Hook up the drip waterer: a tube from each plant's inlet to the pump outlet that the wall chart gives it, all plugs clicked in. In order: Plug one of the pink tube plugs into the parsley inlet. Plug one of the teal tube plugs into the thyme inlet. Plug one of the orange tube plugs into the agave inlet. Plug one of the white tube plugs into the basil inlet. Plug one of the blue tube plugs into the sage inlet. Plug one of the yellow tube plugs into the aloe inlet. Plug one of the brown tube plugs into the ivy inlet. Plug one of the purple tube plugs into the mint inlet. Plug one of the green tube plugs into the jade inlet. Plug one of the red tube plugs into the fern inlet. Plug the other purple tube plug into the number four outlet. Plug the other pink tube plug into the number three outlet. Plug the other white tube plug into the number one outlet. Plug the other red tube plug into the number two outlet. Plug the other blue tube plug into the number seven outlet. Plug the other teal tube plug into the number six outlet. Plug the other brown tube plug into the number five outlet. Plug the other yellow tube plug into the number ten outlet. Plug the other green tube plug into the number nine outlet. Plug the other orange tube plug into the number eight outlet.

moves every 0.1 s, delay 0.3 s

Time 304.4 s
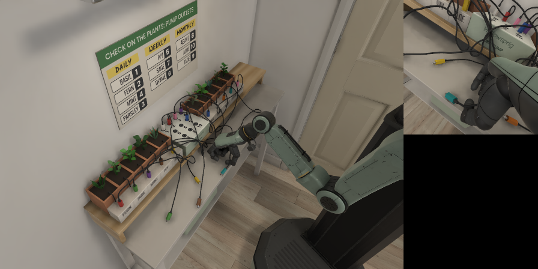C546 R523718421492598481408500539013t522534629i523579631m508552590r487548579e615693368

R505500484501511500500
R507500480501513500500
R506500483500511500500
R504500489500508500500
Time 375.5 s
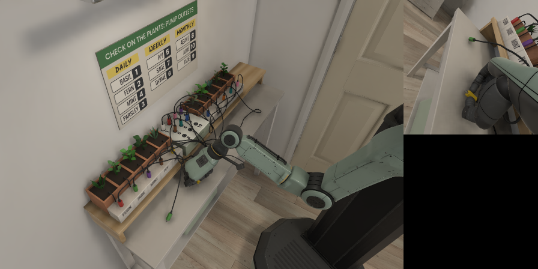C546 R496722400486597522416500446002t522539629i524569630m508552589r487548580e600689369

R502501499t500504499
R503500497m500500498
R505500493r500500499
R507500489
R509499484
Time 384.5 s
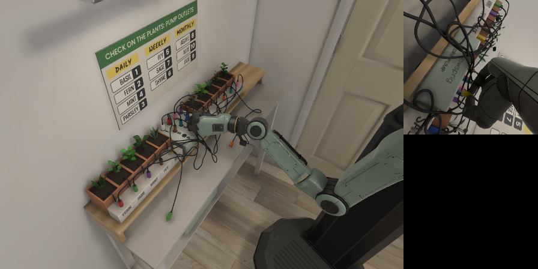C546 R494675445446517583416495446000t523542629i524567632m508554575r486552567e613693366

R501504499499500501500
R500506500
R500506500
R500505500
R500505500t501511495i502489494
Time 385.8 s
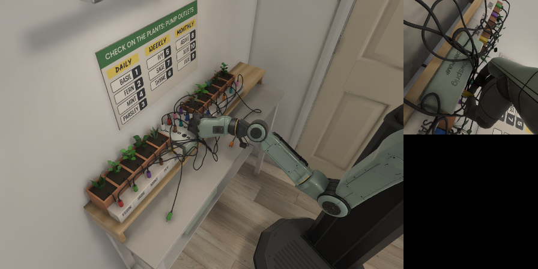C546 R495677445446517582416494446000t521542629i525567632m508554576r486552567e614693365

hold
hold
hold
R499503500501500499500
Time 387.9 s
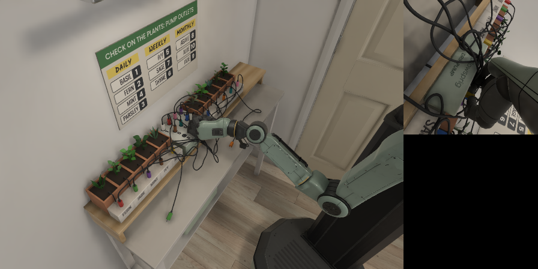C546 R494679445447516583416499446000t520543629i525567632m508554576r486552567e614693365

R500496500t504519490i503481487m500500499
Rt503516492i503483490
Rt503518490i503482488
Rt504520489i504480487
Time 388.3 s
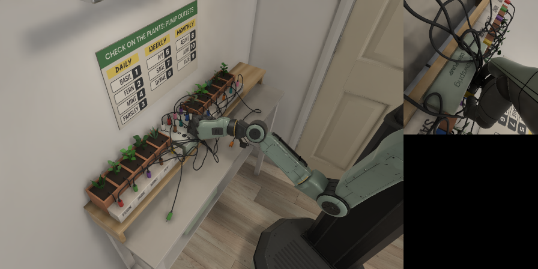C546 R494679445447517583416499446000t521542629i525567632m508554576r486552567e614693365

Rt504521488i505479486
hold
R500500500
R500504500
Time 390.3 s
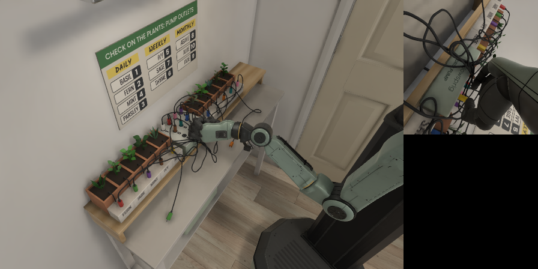C546 R498677439447517583416499446013t522535629i523581630m508553589r487548580e618694362

hold
R502498497
R504496493499501500500
R508493484497501499500
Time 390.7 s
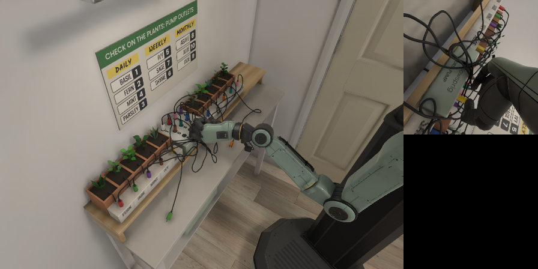C546 R498677438447517583416499446013t522534629i523579630m508553589r487548580e619694361

R512488473496502499500
R513483465494504499500
R510481460492505499500
R504480458490505499500
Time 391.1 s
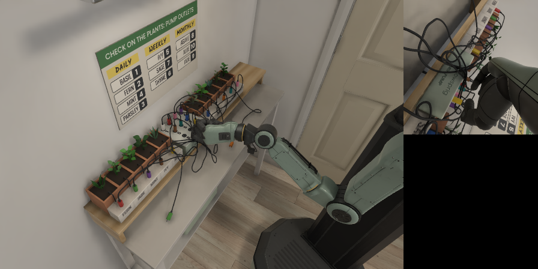C546 R501675433448519583415498447013t522534629i523579630m508553589r487548580e621694360

R499482456489506499500
R494485455488507498500
R490489455487507498500
R486495456486507498500
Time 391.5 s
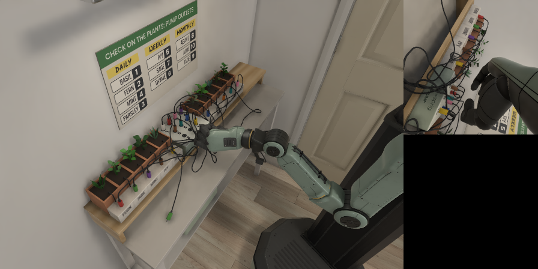C546 R505667415454531583411493454013t522534629i523579630m508553589r487548580e624695356

R482501457485508498500
R479507458484508498500
R478514460484508498500
R477521463483509498500
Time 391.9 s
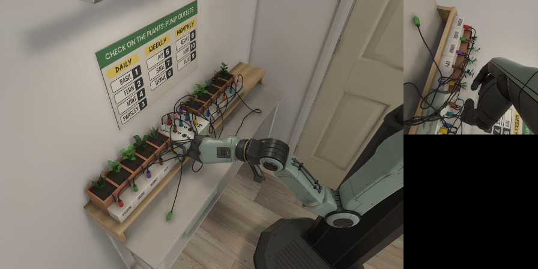C546 R501664395465548580407488466013t522534629i523579630m508553589r487548580e614694355

R476526466481510497500
R476532471480510497500
R478536477481510498500
R480539481480510498500
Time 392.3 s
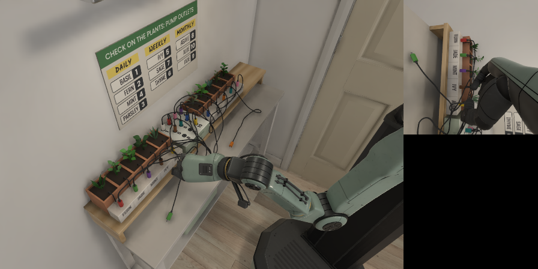C546 R491673378478568569403484484013t522534629i523579630m508553589r487548580e600691351

R481541485480510498500
R483543490480510498500
R485544495479510498500
R487543498480510498500
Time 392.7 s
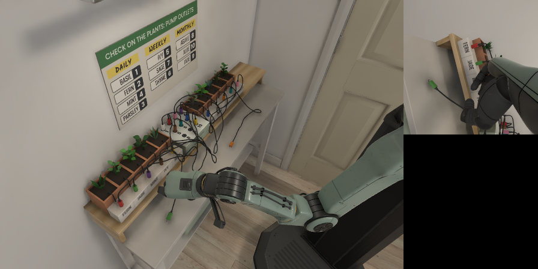C546 R482690367491587549401487505013t522534629i523579630m508553589r487548580e591687349

R489539501482510499500
R493532502485508499500
R496521502489505500500
R498511502494502501500
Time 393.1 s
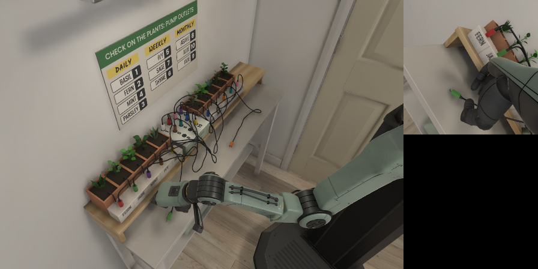C546 R476709363501598522403496524013t522534629i523579630m508553589r487548580e586685351

hold
hold
R500500500500500500500
hold
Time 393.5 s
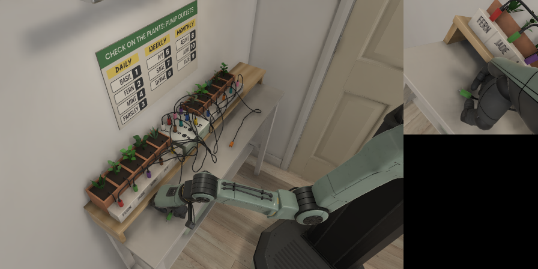C546 R474718363503600508405500531013t522534629i523579630m508553589r487548580e585685353

R500500500501501499500
R500500500503502499500
R499501499505503499500
R498503499506504498500
R498504500506504498500t500503500i500497500
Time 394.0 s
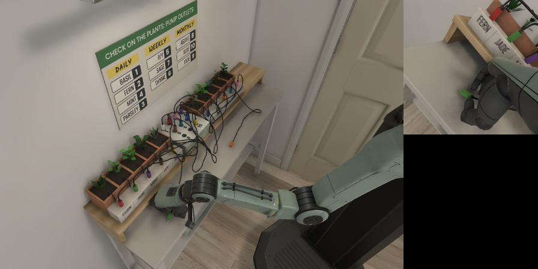C546 R475718363503600509405500531013t522534629i523579630m508553589r487548580e585685353

R499505500t500504500i501495500
R500505500501501499500t500504500i501495500
R500504500i501495500
Rt500502500i500495500
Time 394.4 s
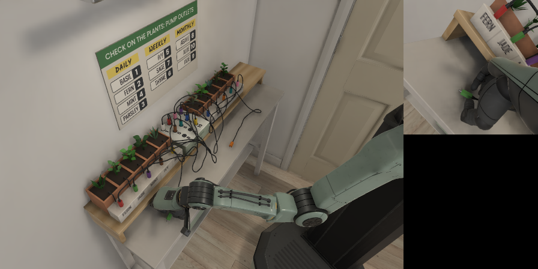C546 R474719364506598516407500537012t522535629i523578631m508553589r487548580e583684351

R500500500i500495500
Rt500502500i501495500
Rt500501498i500497498
Rt501509495i502492495m500500497r500501497
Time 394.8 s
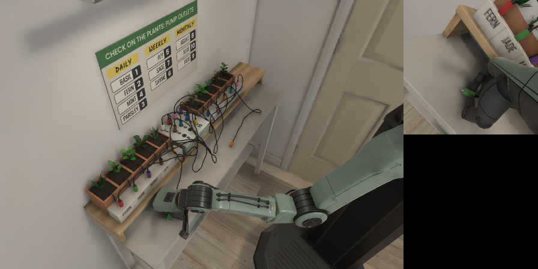C546 R474721364507598517407500537004t522539629i524572631m508553589r487548580e583684351

Rt502516491i503486491m500499496r500500496
Rt502519491i503483491m500500496
R500498500m500500496r500500497
R500496500m500500496r500500497
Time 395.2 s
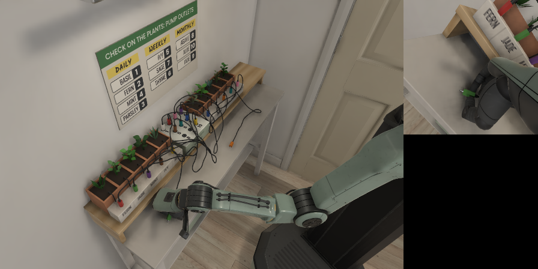C546 R474721364507598517407500537002t522540628i525568629m508553589r487548579e583684351

R500493500i501484491m500500496r500500497
R500492500t504518491m500500496r500500497
R500494500m500500496r500501497
R500496500
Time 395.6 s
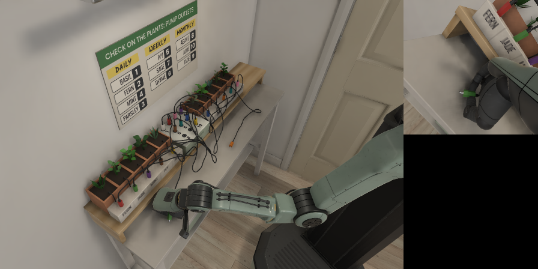C546 R474720364507598517407500537000t520541628i527566629m508553583r487549574e583684351

Ri502484491m500501497r500501497
hold
hold
R500501500r499502499
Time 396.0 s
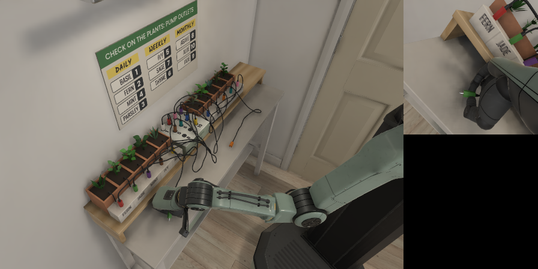C546 R474717364507598517407500537000t520541628i526566629m508553578r487549571e582683351

R500503500
R500506500
R500508500r500500499
R500507500t504513494i502490495m500500502r500499502
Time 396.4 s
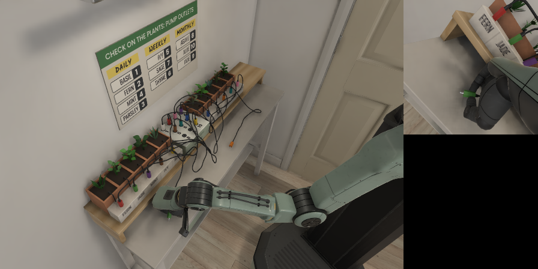C546 R474717364507598517407500537000t520541628i525566629m508554576r487550568e582683351

R501505500t503502499i500503499m500499508r500499506
Rt502494502i498511501m500500509r501497511
R500501500t502493500i498512501m500500507
Rt501492500i498511501m500501504r500499506
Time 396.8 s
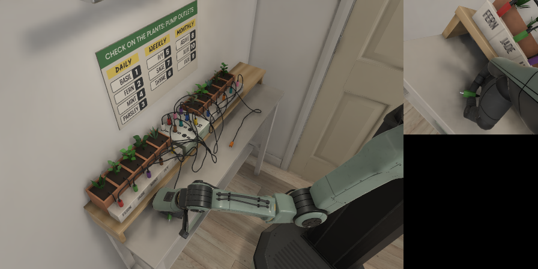C546 R474720364507598517407500537000t520541628i525566629m508554577r486551568e583684351

Rt500497500i499504501m500500503r500500502
R500498500i500500501m500499503
R500497500501500500500i500498500
R501494499503501499500
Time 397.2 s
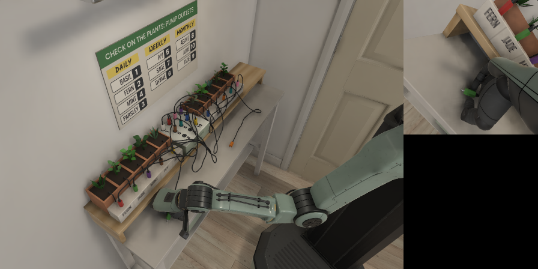C546 R474721364507598517407500537013t522534629i523579630m508553586r487548579e583684351

R501491498504503498500m500500501
R501490497507505497500
R502491496510506496500
R502494497509505496500
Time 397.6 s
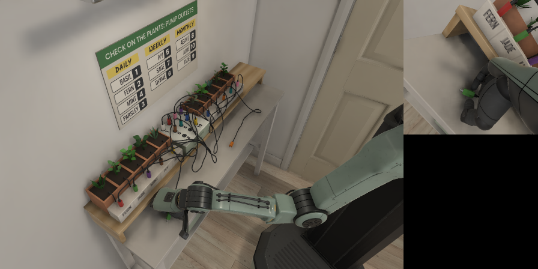C546 R474720364508598519407500538013t522534629i523579631m508552589r487548580e582683350

R501496498506504497500
hold
hold
hold
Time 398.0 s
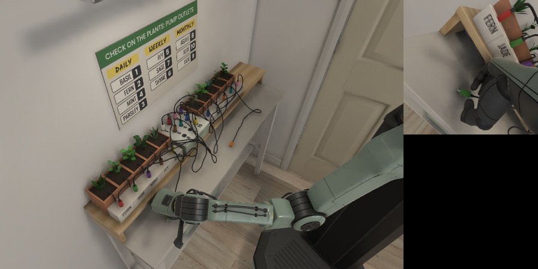C546 R475716363514594530411500545013t522534629i523579631m508552590r487548580e579681347

hold
hold
R499501500500498500500
R498502501500495500500
R498504503500492500500
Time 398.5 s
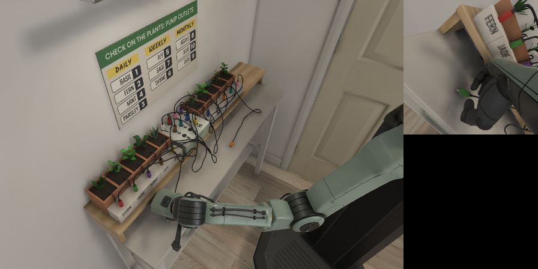C546 R475715363516594532412500547013t522534629i523579631m508552590r487548580e577680346

R497506503499490500500t500501500i500498500
R498507502499492500500t500505500i501495500
R499506501499495501500i501495500
R499505501i501495500
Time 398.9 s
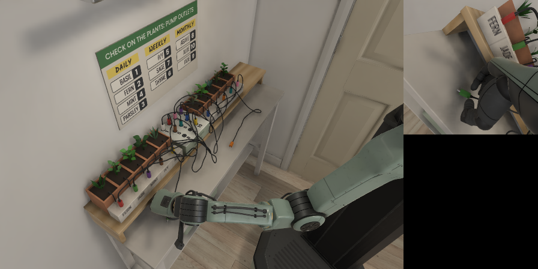C546 R474717364514594533408500538013t522534629i523579631m508552590r487548580e579681347

R500503500500500500500i500495500
Rt500501500i500495500
Rt500502500i500495500
Rt500503500i501495500
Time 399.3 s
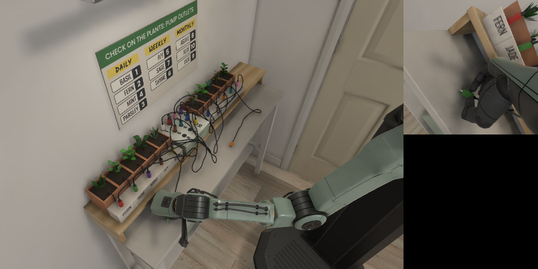C546 R473719364511594533405500532005t522539629i524573631m508552590r487548580e581682348

Rt501503498i501497498m500500499
Rt501510494i502491494m500500497r500500497
Rt502516490i503485490m500499496r500500496
R500499500t502517491i503484491m500500496
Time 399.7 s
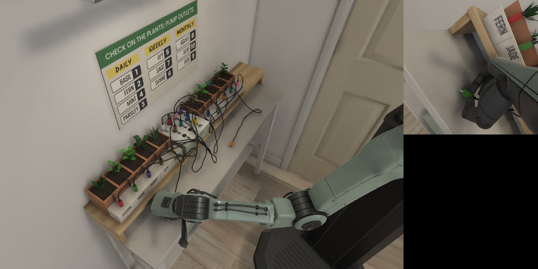C546 R474719364511594533405500533002t522539630i525568632m508552590r487548580e581682348

R500498500t502518492i503483491m500500496r500500496
R500494500t503517492i503484491m500500496
R500492500m500500496r500500497
R500493500m500500496r500501497
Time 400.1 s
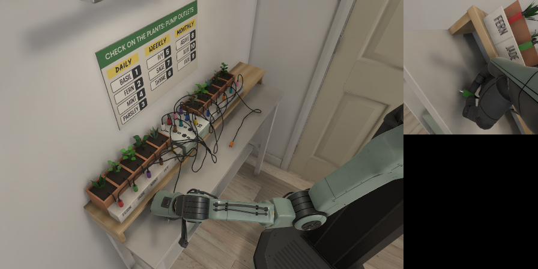C546 R474719364511594533405500533000t522541627i525567629m508552585r487548576e581682348

R500495500
R500497500m500500496r500501497
hold
Rt504518491m500501498r500501497
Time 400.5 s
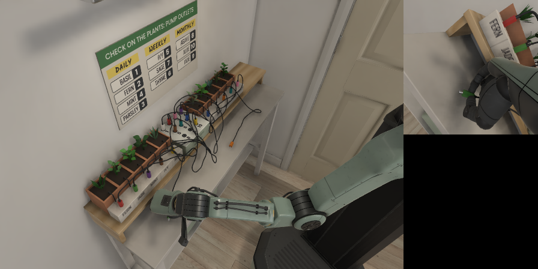C546 R474716364511594533405500533000t521542628i526567630m508552580r487549572e580682348

hold
R500499500
R500492500503498501500m500501499r499501499
R501483500506496501500
R502469500510493502500
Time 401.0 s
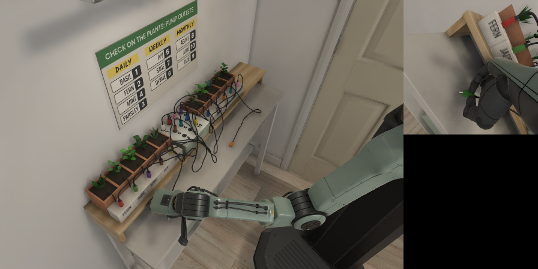C546 R474716364511594533405500533000t521542628i526567630m508553577r487550568e580682348

R502457501515490503500
R504450504517488504500
R505448507518488504500
R505449510518488504500
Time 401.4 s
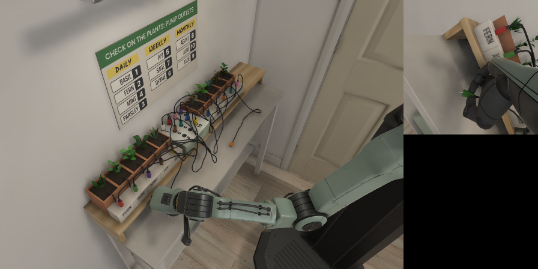C546 R474708364507591541404495526000t521542628i526567630m508554576r486551567e581682347

R506451514517488503500
R507453520516489503500t505518491
R508455524516490504500
R510459530516490504500
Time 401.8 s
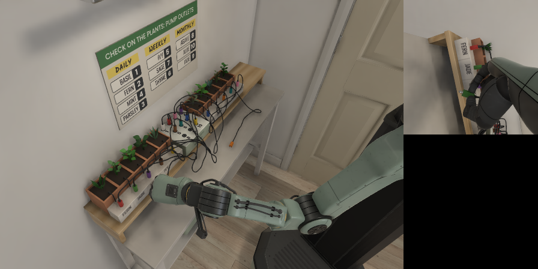C546 R475685368491577564401485505000t521542628i526567630m508554576r486551567e584684346

R511464535515490503500
R512469540515490503500
R513476544514491503500
R514484548513492504500
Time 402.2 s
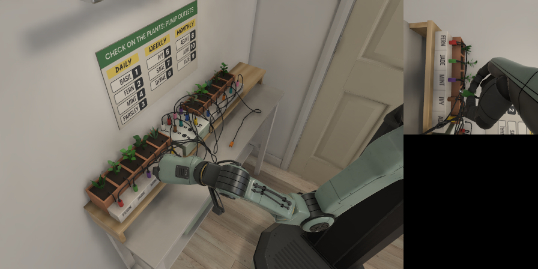C546 R478664379476559577403480485000t522542628i526567630m508554576r486551567e588686349

R515492551513492504500
R515501551512492503500
R514509550511493502500
R513518546510494502500
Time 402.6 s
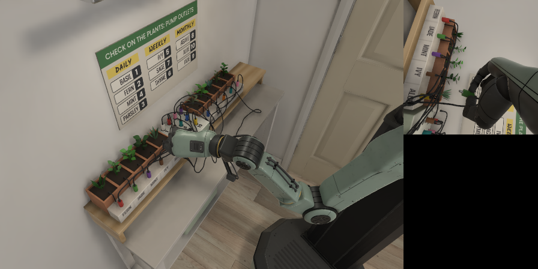C546 R483652398462540583408481467000t522542628i526567630m508554576r486551567e595689357

R511526541509494502500
R509533533507495502500
R508535525506496502500t506518491
R505529515504498501500
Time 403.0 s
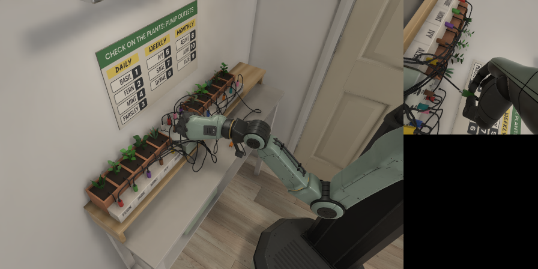C546 R488655420451525584413485453000t522542628i526567630m508554576r486551567e607692362

R502520507502499501500
R501509502
R501503501
R500500500
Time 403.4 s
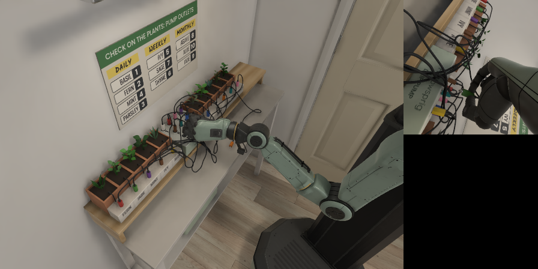C546 R491669432445516582416487447000t523541628i526567630m508554576r486551567e615694362

hold
hold
hold
hold
R498500500501500500500
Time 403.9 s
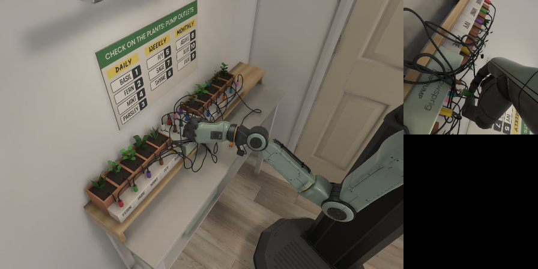C546 R492671433445515582417486446000t524541628i526567630m508554576r486551567e616694361

R496500500502500500500
R494501501503501501500
R493503501503501502500
R494506501502500501500
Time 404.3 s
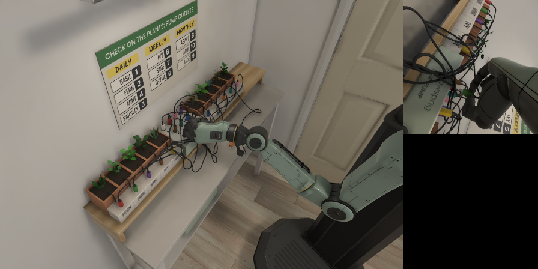C546 R491671433445515582417487446000t524541628i526567630m508554576r486551567e616694361

R495508503
R498506505
R501504505t501519490i502483490
R503502506
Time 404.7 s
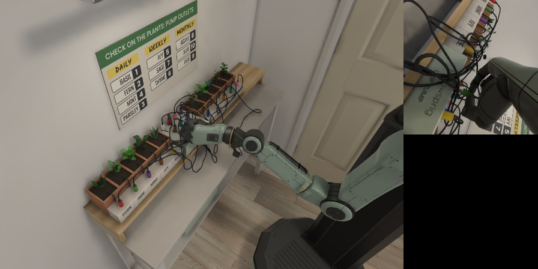C546 R488673433445511583416488446000t524541628i526567630m508554576r486551567e615694362

R504500507
R503500506
R502500504
R500500502
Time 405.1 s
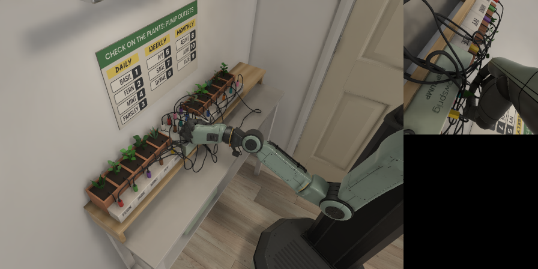C546 R489674436445511583417488446000t521542628i525567630m508554576r486551567e615694362

hold
hold
hold
R500500500499500501500
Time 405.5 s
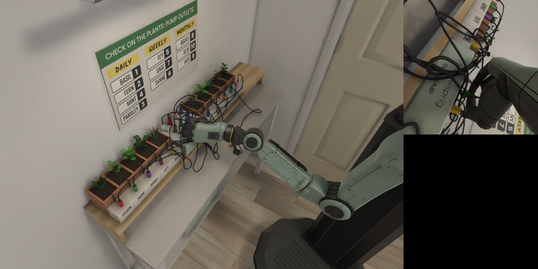C546 R489674437445511583417488446000t521542628i525567630m508554576r486551567e615693363

R500500500497500501500
R501500501496500502500
R501499501495499502500
R500500501494499502500
R500500501495499502500
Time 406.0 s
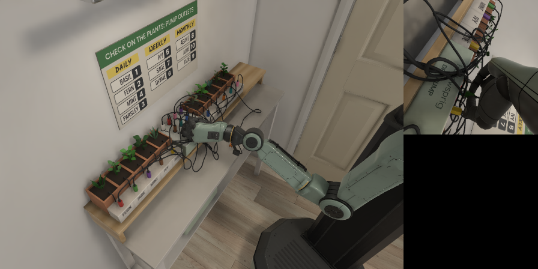C546 R489674437445513583417485447000t521542628i525567630m508554576r486551567e615693363

R500501501497500501500
R500502500498500501500
hold
hold
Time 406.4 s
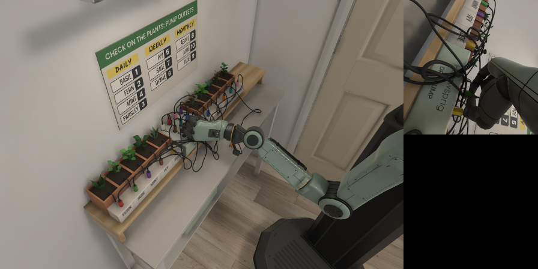C546 R489675438443517581418478447000t521542628i525567630m508554576r486551567e615693363

hold
R500501500
R500502500
R500504500
R500506500
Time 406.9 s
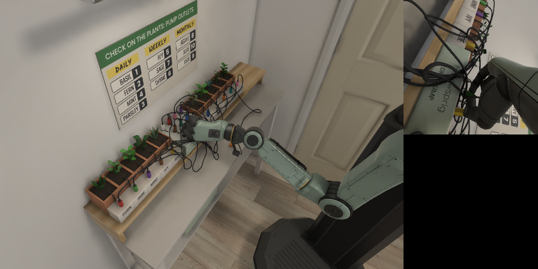C546 R489675438443518580418477447000t521542628i525567630m508554576r486551567e615693363

R500506500
R500507500
R500507500
R500507500
